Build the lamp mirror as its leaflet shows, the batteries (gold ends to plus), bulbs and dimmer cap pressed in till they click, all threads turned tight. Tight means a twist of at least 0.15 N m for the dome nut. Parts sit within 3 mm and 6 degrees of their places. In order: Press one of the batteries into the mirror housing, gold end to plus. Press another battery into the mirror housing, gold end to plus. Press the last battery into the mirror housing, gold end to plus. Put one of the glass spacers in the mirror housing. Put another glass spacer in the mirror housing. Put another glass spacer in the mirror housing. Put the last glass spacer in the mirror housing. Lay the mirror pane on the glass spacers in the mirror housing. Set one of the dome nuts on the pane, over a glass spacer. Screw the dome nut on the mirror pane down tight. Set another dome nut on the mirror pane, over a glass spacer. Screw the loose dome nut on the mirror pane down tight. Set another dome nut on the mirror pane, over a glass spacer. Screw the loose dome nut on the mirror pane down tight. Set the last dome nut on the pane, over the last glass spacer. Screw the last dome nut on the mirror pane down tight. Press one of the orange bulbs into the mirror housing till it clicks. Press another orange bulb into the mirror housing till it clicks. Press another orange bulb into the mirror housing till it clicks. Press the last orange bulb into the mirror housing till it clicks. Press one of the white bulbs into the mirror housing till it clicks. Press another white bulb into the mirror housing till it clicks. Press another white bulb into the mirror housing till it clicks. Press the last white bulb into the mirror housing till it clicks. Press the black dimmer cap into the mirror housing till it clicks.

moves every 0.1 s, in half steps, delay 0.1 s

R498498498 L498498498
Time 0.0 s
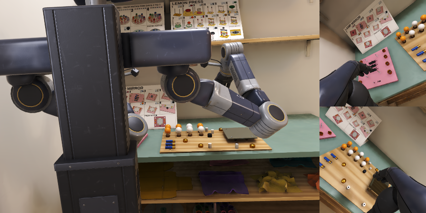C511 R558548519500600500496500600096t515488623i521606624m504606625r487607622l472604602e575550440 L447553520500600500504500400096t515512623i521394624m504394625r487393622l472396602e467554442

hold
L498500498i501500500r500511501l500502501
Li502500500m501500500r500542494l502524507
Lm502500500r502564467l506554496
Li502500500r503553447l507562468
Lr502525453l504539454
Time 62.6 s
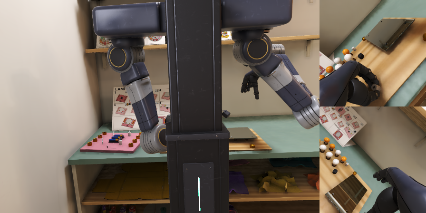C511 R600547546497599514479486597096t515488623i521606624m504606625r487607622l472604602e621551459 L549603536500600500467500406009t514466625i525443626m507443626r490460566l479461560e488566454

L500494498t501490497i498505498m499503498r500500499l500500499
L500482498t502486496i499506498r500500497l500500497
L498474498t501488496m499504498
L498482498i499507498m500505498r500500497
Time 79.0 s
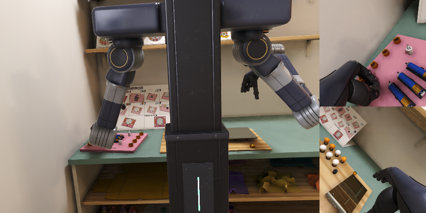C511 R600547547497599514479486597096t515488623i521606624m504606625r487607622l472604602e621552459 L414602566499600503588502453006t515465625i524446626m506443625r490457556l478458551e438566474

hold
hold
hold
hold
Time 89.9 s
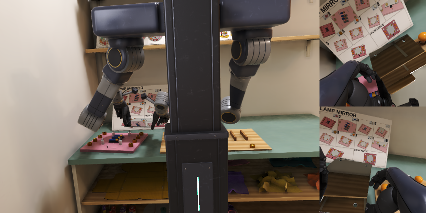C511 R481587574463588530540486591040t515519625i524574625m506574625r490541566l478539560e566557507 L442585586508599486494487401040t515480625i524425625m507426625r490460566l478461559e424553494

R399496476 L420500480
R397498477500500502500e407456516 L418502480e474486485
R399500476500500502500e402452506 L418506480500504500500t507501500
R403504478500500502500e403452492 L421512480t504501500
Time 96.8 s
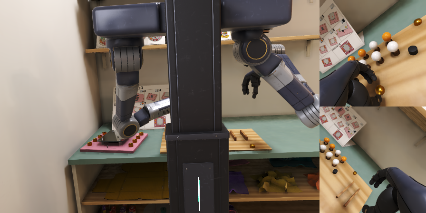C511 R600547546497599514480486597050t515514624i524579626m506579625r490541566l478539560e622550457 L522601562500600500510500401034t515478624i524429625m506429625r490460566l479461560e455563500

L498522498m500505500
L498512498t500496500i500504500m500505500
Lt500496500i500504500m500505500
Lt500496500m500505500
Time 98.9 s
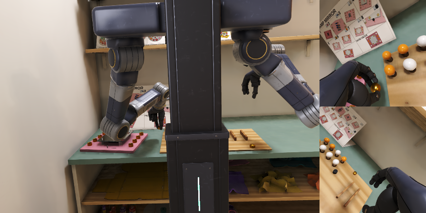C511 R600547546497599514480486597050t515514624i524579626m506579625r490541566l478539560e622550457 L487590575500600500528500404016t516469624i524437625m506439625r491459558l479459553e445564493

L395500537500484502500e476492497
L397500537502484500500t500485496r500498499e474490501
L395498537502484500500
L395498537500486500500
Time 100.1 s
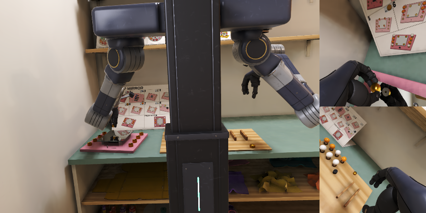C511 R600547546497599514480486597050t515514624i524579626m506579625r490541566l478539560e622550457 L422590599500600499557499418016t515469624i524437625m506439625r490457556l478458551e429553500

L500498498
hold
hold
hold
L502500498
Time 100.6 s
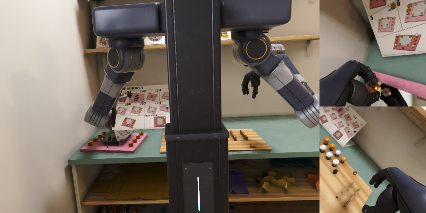C511 R600547546497599514480486597050t515514624i524579626m506579625r490541566l478539560e622550457 L421589600500600500557500418016t515469624i524437625m506439625r490457556l478458551e428553500

hold
L502498498
hold
hold
L502514498502498502500
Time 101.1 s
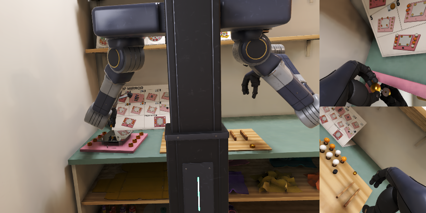C511 R600547546497599514480486597050t515514624i524579626m506579625r490541566l478539560e622550457 L421590600500600500557500418016t515469624i524437625m506439625r490457556l478458551e428553500

L502528498502498504500
L502526498
L502518498500500502500
L500512500
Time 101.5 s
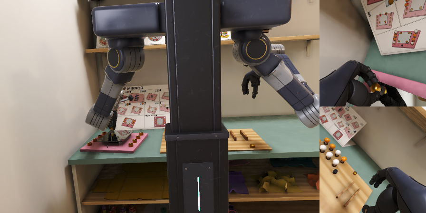C511 R600547546497599514480486597050t515514624i524579626m506579625r490541566l478539560e622550457 L421594600498600501557501418016t515469624i524437625m506439625r490457556l478458551e430554499

L500510498
hold
hold
L502500498500540500500t501482494i498509498m500510496e480496482
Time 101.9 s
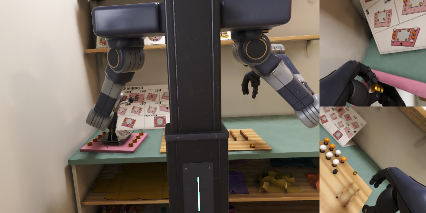C511 R600547546497599514480486597050t515514624i524579626m506579625r490541566l478539560e622550457 L421596600498600501557502418016t515469624i524438624m506439625r490457556l478458551e430555499

L502500496500580500500t502473489i497513496m500514494r500500501
L500500496500590500500t503472488m500515493
L500500496500586498500t502473489i498514495
L500500496500584498500t501485495i499508497m500509496r500500499
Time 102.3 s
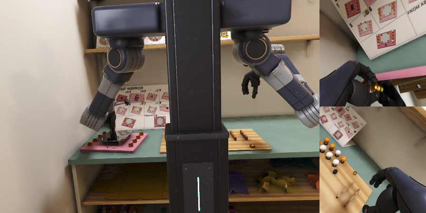C511 R600547546497599514480486597050t515514624i524579626m506579625r490541566l478539560e622550457 L421596600498600501515502401015t515468624i523438625m506438625r490457556l478458551e424553495

L500500496500586500500t500499500i500501500m500501500r500500499
L500500498500570500500t500502500i500498500m500499500
L500500498500506498500t500503500i500497500m500497500e509504509
L500500498500444498500t499503500i500496500m500496500
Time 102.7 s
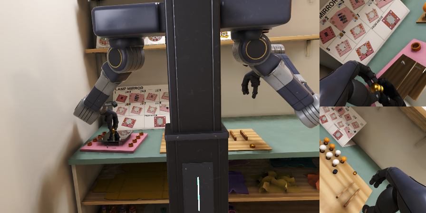C511 R600547546497599514480486597050t515514624i524579626m506579625r490541566l478539560e622550457 L421596600499600502457502410019t515470624i524436625m505437626r490457556l478458551e420547499

L500498498500418500500t500502500
L502496500500412500500
L502496502500410500500t501502500i500501500m500498500r500500501l500500501
L500498502500408502500t500501500i500501500r500500503l500501504e556526520
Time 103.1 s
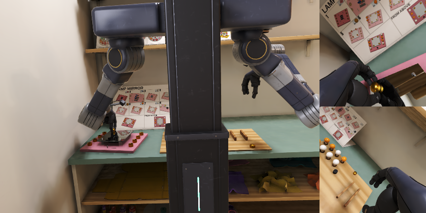C511 R600547546497599514480486597050t515514624i524579626m506579625r490541566l478539560e622550457 L421596599499600501515501401024t515472624i524433625m505434626r490457556l478458551e427554496

L500498500500402502500t500501500m501499500r500501503l501503504
L500498498500396502500i500499500r500502506l501502505
L498496500500390502500r500501503l500500503
L498498500500388502500l500500503
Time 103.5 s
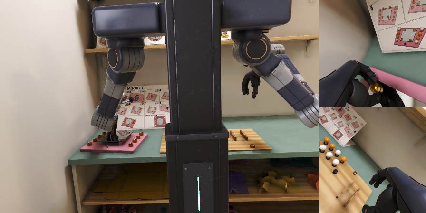C511 R600547546497599514480486597050t515514624i524579626m506579625r490541566l478539560e622550457 L421596600499600500572501430025t515473624i524434625m506432626r490458560l479461555e435556502

L500496500500394502500t500495500i500504500m500505499r500501505l500500503
L500496500500410502500
L500496500498424502500t500499500m500504500
L500496498498446502500t502494498i499501499m500501499r500500501
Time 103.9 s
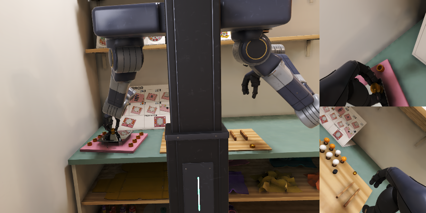C511 R600547546497599514480486597050t515514624i524579626m506579625r490541566l478539560e622550457 L421596600499600499600501499021t513472624i524436625m506436625r490460565l478461559e444546521

L500498498500500502500t503485496i499504499m500505498r500500497l501500498e496494504
L498498498500548500500t503478492i498508497m499510495
L497498494500572500500t502479493i499509497l501499497
L498498496500590500500t501477492i499510497m499512495r500500497l501500497
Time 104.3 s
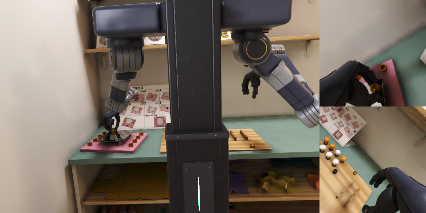C511 R600548546497599514480486597050t515514624i524579626m506579625r490541566l478539560e622550456 L421596600499600498600501498016t516469624i523438624m506437624r490460564l479461557e443547519

L498498496500604500500t499477491m500511495
L498498496502610500500r500500497l500500498e459540414
L498498496502608500500t498479492i498508497m500510496r500500497l500500498
L498498498502602500500t498481493m500509496l500500498
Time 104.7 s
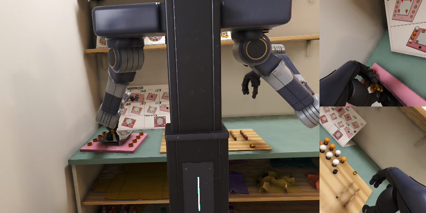C511 R600547546497599514480486597050t515514624i524579626m506579625r490541566l478539560e622550457 L422596600498600499577501436016t516468624i524438625m506437624r491460561l479461555e436555504

L498498498502598502500t497484494i499507497r499499497l500499498
L496498498502594502500t498485495i499506498m500508497l500499498e456482482
L496498498502590500500
L496498498500588500500t500493498i499502500m500504499l500501500
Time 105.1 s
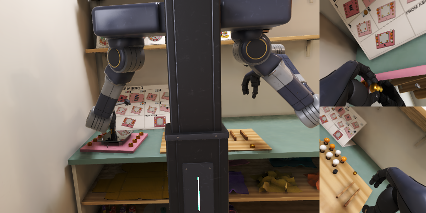C511 R600547546497599514480486597050t515514624i524579626m506579625r490541566l478539560e622550457 L422597600498600501513501401016t514468623i523438624m506437624r490459558l479460552e428555496

L496498498500590500500t501500500i500499500m499500500r501501501l500501501
L496496500502558498500t500501500i500498500m500498500
L498496500502486498500t500502500i500498500m500498500e514514495
L500496498502430500500
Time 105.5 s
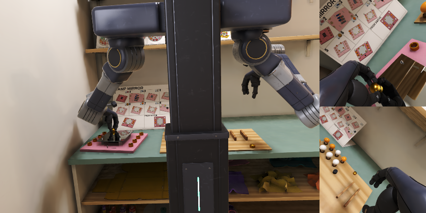C511 R600547546497599514480486597050t515514624i524579626m506579625r490541566l478539560e622550457 L421597600499600502457501410019t516470624i523437624m505436625r491460558l478460553e422548501

L500496498502410500500
L500496500500408500500
L500498500500408502500e553526511
L500498500500406502500
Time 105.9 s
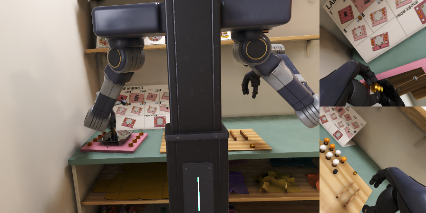C511 R600547546497599514480486597050t515514624i524579626m506579625r490541566l478539560e622550457 L421596600499600501515501401022t515471624i523435625m506434625r491460558l478460553e429556496

L500498500500400500500
L500498500500394502500
L500498500498390502500
L500498500498390502500t500501501i501500501m501501501r499500507l501501506
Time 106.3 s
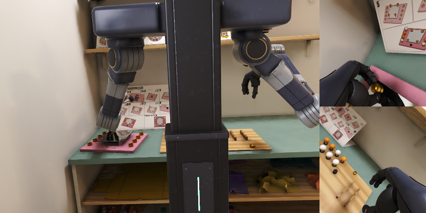C511 R600547546497599514480486597050t515514624i524579626m506579625r490541566l478539560e622550457 L421596600499600500579501438022t515472624i523435625m506434625r491460558l478460553e439557504

L500496500500404502500i501502501m501503501r499500508l500501507
L500496500500420500500t500499500i500499500m501500500l500500506
L500496498498428500500t501489498i499504499m500505498r500499501l500499501
L502498498498472500500t502478494i499509497m499509496r500500497l501499498
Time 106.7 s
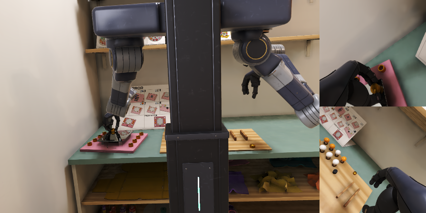C511 R600548546497599514480486597050t515514624i524579626m506579625r490541566l478539560e622550457 L421596600499600499600501507022t515473625i524436626m507436626r490460566l478461559e447545523

L500498498500530500500t504470489i498513496m499513495
L498498496500562500500i498513496r500500497l501500497
L498498496500582500500t503476491i498511496r500500497
L498500498500598500500t501479493i499511497m500509496l500500498e459556414
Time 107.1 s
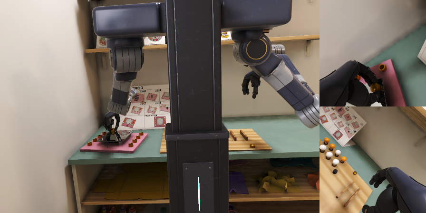C511 R600548546497599514480486597050t515514624i524579626m506579625r490541566l478539560e622550457 L421596600499600499600501498016t515469624i523437625m506438625r490460563l479460557e447547521

L498498498502608500500t500481494i499509498m500508497r500500497l500500498
L498498498502612500500t500484495i500507498m500506498l500500498
L500498498502608502500t499487496i499506498m499505498r500499497l500499498
L500498498502600502500t499490497i500504499m500503499l500499498e457500458
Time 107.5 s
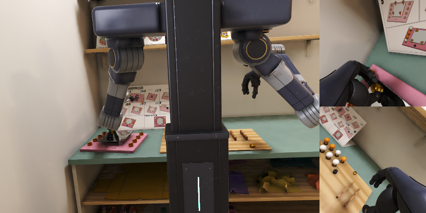C511 R600547546497599514480486597050t515514624i524579626m506579625r490541566l478539560e622550457 L421596600499600500570501429017t516469624i523437625m507438625r490460560l479460554e439558503

L500498498502596500500t499493498i499503499m500502499r500499498l500499498
L498500498502594500500r500499499
L500498498502594500500t499496499i500502499m500502499
L500498498500596500500t500499500i500501500m500501500l500500501
